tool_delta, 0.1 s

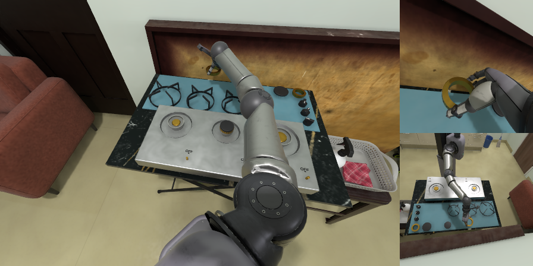R 73 473 728, -31 91 26, 63 0 78, 50, tips 13 -4 105, 12 79 105, 5 38 53, -8 35 48. Base. Head -40 55. Camera 1294, 0 82 57, 100 0 0

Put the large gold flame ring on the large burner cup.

R500500499500500500485t501522502i502477500m500500500r500499501 B454462500 E501500
